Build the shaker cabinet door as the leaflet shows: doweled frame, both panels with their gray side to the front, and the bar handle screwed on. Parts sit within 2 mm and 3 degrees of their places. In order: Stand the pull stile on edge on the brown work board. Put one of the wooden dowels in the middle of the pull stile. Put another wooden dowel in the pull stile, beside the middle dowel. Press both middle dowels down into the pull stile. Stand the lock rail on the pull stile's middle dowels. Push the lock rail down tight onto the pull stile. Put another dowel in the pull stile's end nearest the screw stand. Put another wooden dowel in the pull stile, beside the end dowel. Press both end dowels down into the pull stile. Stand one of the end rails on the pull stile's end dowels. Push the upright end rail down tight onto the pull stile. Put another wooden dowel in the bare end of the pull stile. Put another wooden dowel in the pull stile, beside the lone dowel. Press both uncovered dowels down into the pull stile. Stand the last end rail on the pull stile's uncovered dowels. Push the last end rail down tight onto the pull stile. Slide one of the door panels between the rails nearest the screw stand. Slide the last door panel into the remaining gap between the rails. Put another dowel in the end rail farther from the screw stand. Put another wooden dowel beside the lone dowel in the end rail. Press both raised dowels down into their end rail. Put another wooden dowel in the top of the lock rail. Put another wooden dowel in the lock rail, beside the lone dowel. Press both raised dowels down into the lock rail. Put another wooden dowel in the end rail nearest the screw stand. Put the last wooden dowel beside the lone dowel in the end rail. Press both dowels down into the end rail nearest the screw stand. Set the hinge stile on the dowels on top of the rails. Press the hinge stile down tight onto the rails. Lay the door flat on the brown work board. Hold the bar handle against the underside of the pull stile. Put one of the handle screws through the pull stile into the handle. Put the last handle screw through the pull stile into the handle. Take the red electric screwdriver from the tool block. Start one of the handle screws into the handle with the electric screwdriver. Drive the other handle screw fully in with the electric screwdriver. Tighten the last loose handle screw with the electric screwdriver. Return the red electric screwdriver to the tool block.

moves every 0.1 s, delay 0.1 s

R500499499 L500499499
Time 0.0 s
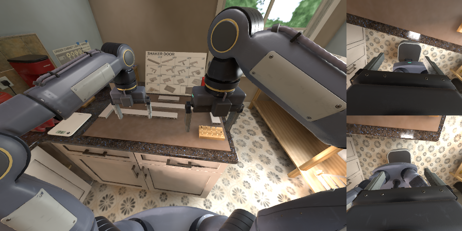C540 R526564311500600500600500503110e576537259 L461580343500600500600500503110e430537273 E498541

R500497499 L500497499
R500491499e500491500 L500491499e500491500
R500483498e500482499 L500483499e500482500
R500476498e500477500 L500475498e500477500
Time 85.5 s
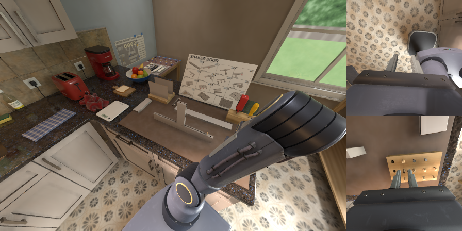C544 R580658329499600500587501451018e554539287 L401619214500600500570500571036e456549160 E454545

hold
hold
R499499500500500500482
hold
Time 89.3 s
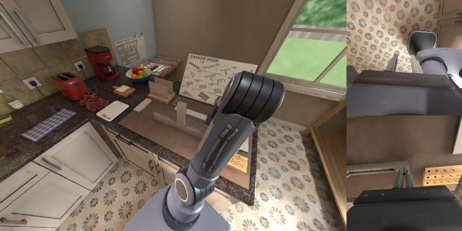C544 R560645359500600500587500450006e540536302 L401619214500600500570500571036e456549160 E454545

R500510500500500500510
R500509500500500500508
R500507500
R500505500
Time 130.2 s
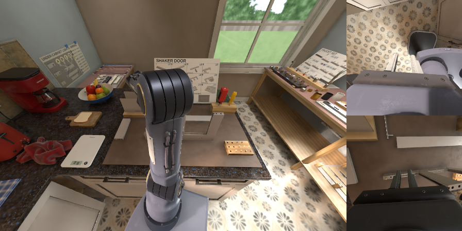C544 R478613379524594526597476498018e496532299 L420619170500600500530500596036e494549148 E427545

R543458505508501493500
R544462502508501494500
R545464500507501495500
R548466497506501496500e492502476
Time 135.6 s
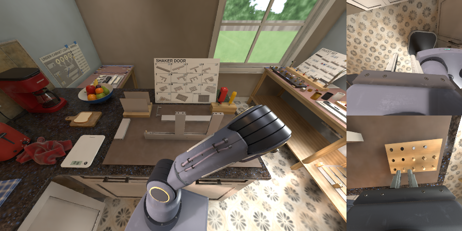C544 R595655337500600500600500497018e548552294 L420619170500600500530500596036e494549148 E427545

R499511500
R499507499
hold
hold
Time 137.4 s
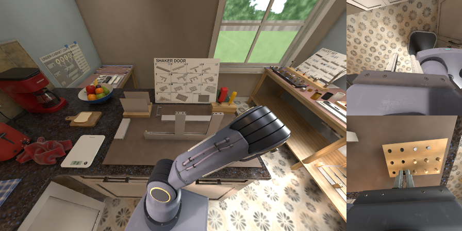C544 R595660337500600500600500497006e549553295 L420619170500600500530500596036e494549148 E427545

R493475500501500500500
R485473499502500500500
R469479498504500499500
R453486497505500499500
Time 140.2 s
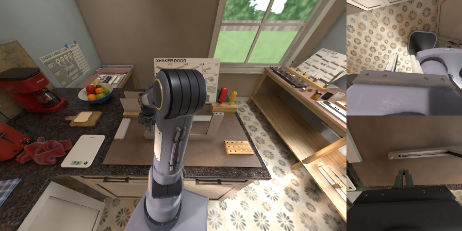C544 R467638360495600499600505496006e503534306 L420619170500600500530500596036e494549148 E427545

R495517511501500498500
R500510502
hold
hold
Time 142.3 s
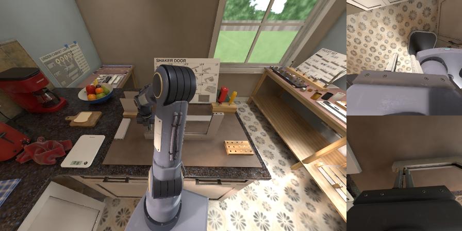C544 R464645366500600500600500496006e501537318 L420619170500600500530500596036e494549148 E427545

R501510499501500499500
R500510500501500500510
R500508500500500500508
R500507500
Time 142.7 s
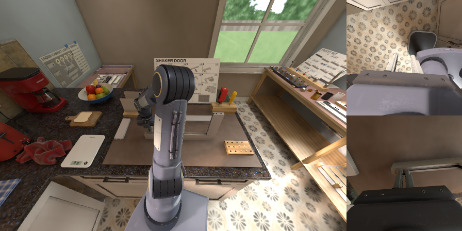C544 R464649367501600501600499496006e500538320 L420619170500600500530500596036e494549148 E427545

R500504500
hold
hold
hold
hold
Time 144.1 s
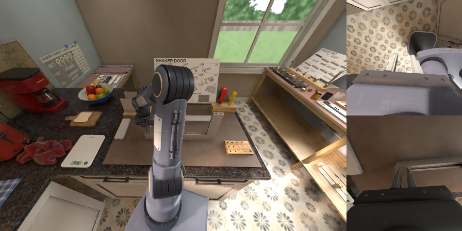C544 R461647367500600501600500496014e500538321 L420619170500600500530500596036e494549148 E427545

R500516500
R500516500
R501516499
R501516499
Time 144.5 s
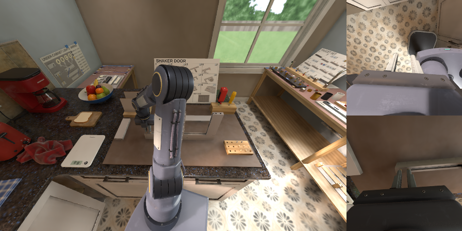C544 R460648368500600502600500496014e499539322 L420619171500600500530500596036e494549149 E427545

R501517499
hold
hold
hold
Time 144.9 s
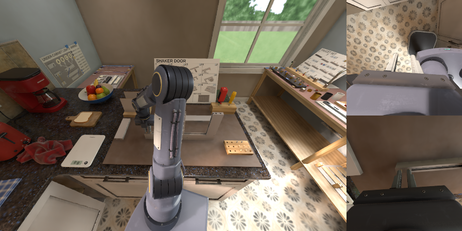C544 R460648368500600502600500496014e499539323 L420619171500600500530500596036e494549149 E427545

hold
hold
hold
R502515500
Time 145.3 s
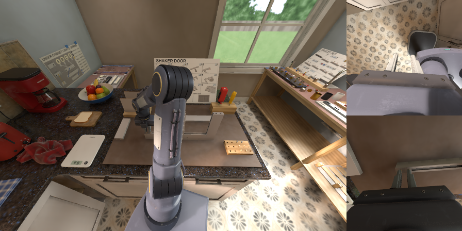C544 R460648367500600502600501497014e499539323 L420619171500600500530500596036e494549149 E427545

R502516499
hold
hold
R503516499
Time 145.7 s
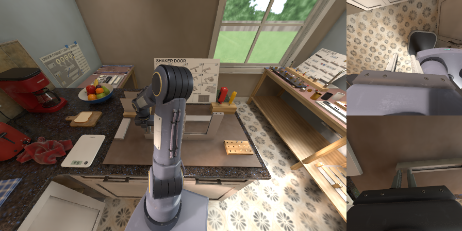C544 R460649367500600502600500496014e499539323 L420619171500600500530500596036e494549149 E427545

hold
hold
R502507499498501500500
R502497500
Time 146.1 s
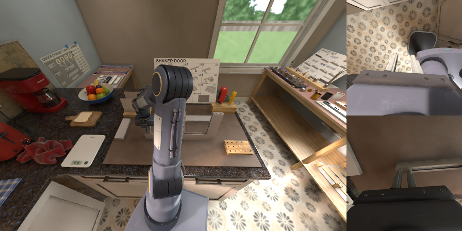C544 R460649367500600502600501496014e499539323 L420619171500600500530500596036e494549149 E427545

R501480500
R499464500500502501500
R498466498501507505500
R497481498502511509500
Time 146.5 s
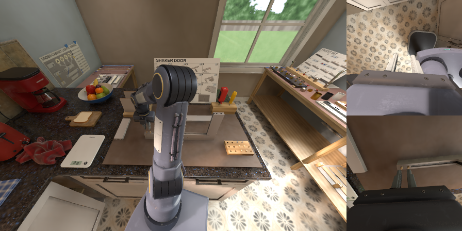C544 R460639367499600501600501494014e501537317 L420619170500600500530500596036e494549148 E427545

R497490500503515512500
R496493501502516512540
R496495500502516512540
R495495500502516512540
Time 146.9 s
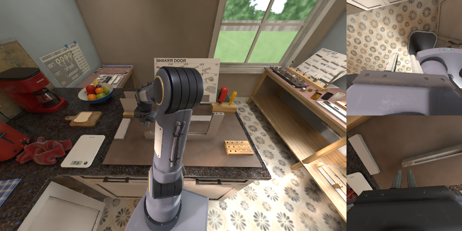C544 R459635367483598506595518473014e503534308 L420619170500600500530500596036e494549148 E427545

R494495500501516512540
R493496500501516512540
R492497501501516511538e498497489
R492498501500516511500
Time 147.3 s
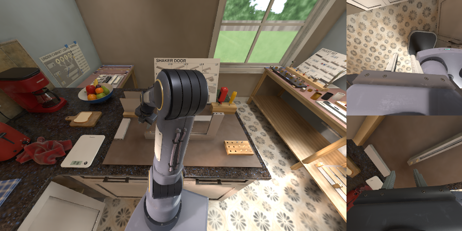C544 R456633367469594514581534453057e503533302 L420619170500600500530500596036e494549148 E427545

R491498501500517511500
R490498501500517511500
R490499501499516510500
R489500502499516510500
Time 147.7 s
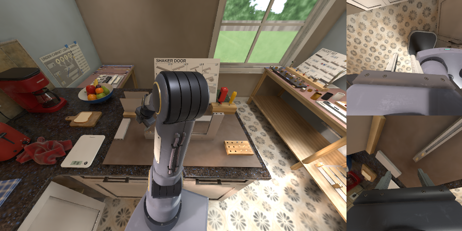C544 R452632367459588523562545435073e503532299 L420619170500600500530500596036e494549148 E427545

R488501502499517511500
R488501502499518511500
R488501502499517510500
R487502502498517510500
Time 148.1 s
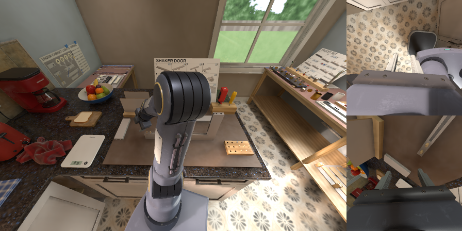C544 R447633368453582532536551422073e504532299 L420619170500600500530500596036e494549148 E427545

R487503503498517510500
R486504503498517510500
R486504503498517509500
R486504504497517509500
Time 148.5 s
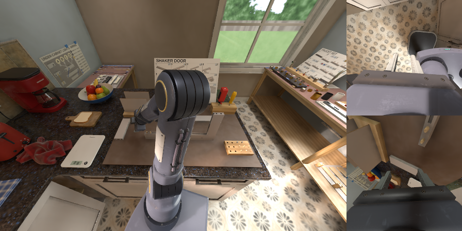C544 R442634370451576542509552415073e504533302 L420619170500600500530500596036e494549148 E427545

R485504504497517509500
R486505504497517509500
R486505504498517509500
R485505504498517509500
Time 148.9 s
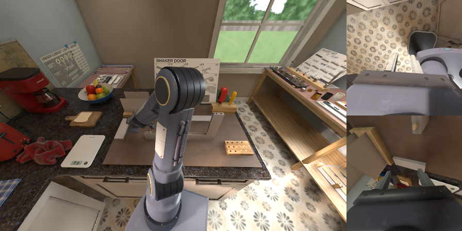C544 R436636372453572551481548414073e504535309 L420619170500600500530500596036e494549148 E427545

R484505504497518509500
R485506505497518509500
R485507506497518509500e482507519
R486507506497517508500e480507518
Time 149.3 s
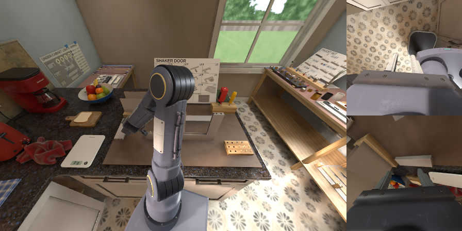C544 R429639374459569560453540421073e499537318 L420619170500600500530500596036e494549148 E427545

R485506505497517508500
R487507506497518508500
R486507506497518508500
R487507506497518508500
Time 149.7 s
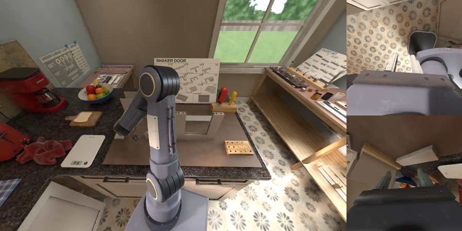C544 R423642376467567566431530435073e491541326 L420619170500600500530500596036e494549148 E427545

R487506507497518507500
R487506507497518507500
R488506507497518507500
R489507507497518507500
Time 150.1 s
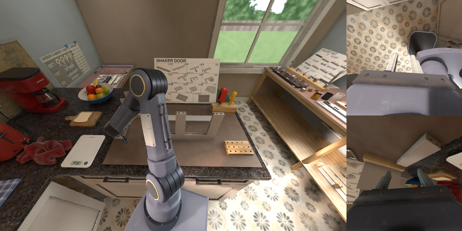C544 R418645379478567570413519454073e482545332 L420619170500600500530500596036e494549148 E427545

R489506508498518507500
R490506508498518507500
R490506508497519507500
R491506508497518506500
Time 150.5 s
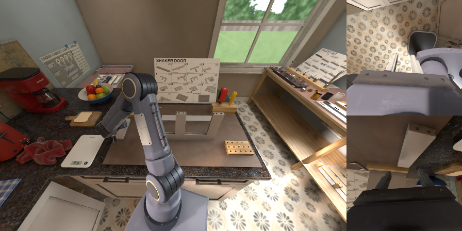C544 R413648383490569572403508479073e473550336 L420619170500600500530500596036e494549148 E427545

R492508508498517505500
R493511507498515505500
R496516505499510503500
R499517502
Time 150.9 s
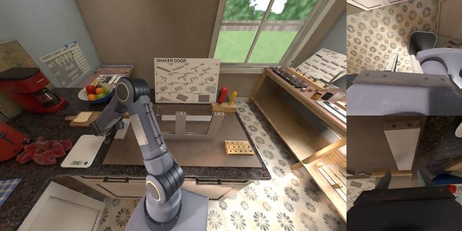C544 R410652386502571571400500502073e466556339 L420619170500600500530500596036e495549148 E427545

R501511500
hold
hold
hold
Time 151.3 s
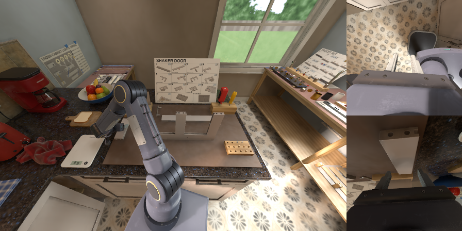C544 R410656386503571571400501504073e462559341 L420619170500600500530500596036e494549148 E427545

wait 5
R501504500500500501500
R501509499
R501513499
R500515499
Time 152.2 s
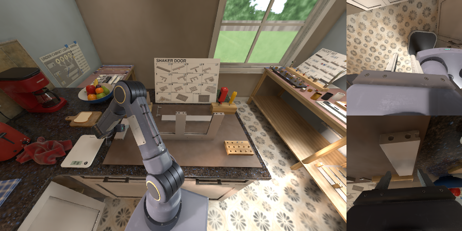C544 R410659386502571571400500504073e462559342 L420619170500600500530500596036e494549148 E427545

R500514500
R500511500
R501506500
hold
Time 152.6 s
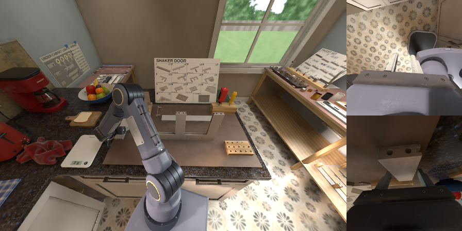C544 R410664386502571571400500503073e459563343 L420619170500600500530500596036e494549148 E427545

R501499499
R501499499500500500460
R501499499500500500460
R501499499500500500460
hold
R501499500500500500460
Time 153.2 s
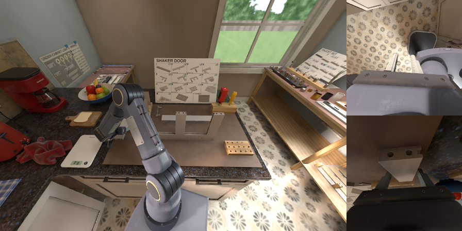C544 R410665386502571571400500504071e459563343 L420619170500600500530500596036e494549148 E427545

R501499500500500500460
R501499500500500500490
R501499500501500500490
R500499500500500500490
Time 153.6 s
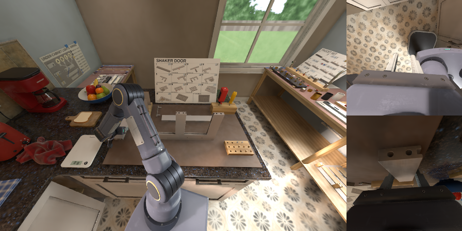C544 R410665386502571571400500503057e459563343 L420619170500600500530500596036e494549148 E427545

hold
hold
hold
hold
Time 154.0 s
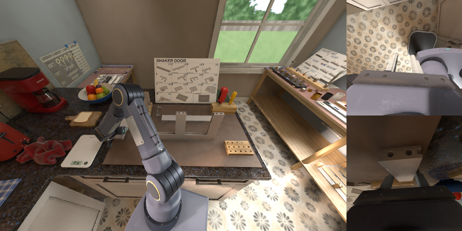C544 R410665386502571571400500504057e459563343 L420619170500600500530500596036e494549148 E427545

R501499499
hold
R502499498
hold
hold
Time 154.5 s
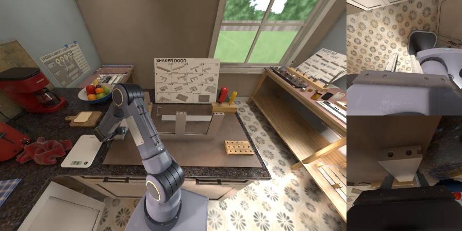C544 R410665386502571571400500503057e459563343 L420619170500600500530500596036e494549148 E427545

hold
R501499500
hold
hold
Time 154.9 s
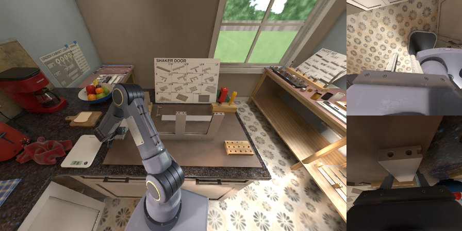C544 R410665386502571571400500503057e459563343 L420619170500600500530500596036e494549148 E427545

hold
hold
R501490500
R501481499
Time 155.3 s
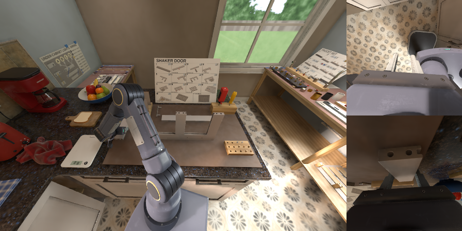C544 R410664386503571571400500503057e459563343 L420619170500600500530500596036e495549148 E427545

R501471499501499500500
R502467499501498498500
R506472498501494494500
R509483497502490489500
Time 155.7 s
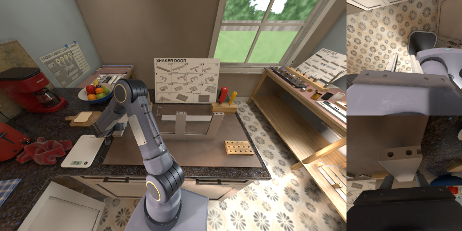C544 R410653386502570571400502501057e463557340 L420619170500600500530500596036e494549148 E427545

R511489496503487486500
R511490496502487485500
R512489496502487485500
R512489496502488485500
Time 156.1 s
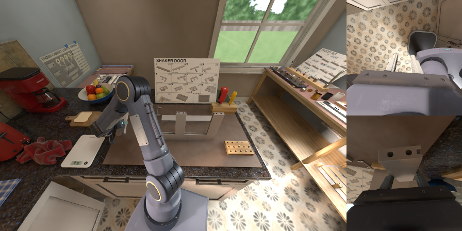C544 R414648384503568573404522483057e467553337 L420619170500600500530500596036e494549148 E427545

R512488496502488485500
R512487496501488484500
R512486496501487484500
R512485496501487485500
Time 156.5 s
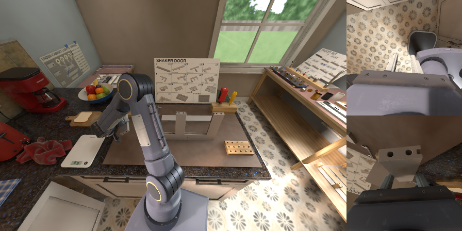C544 R419644383504566575416543468057e471550335 L420619170500600500530500596036e494549148 E427545

R512484496501487485500
R512484496501488484500
R512484496501488484500
R512484495501488484500
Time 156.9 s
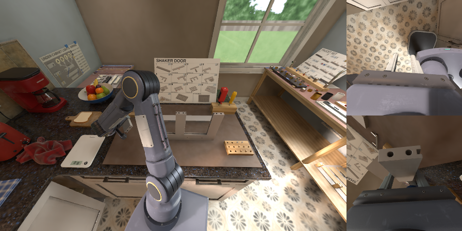C544 R424637381505564577435560454057e476546331 L420619170500600500530500596036e494549148 E427545

R512483495501488485500
R512483496500488485500
R512482496500488484500
R512483496500488484500
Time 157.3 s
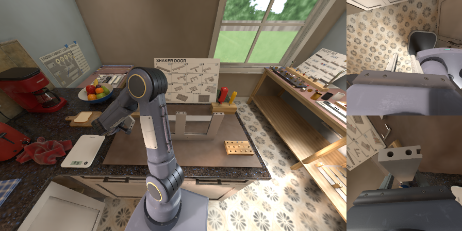C544 R428631380505563578459572445057e482542327 L420619170500600500530500596036e494549148 E427545

R512483495500488484500
R512483495500488484500
R512483495500488484500
R512484496500488484500
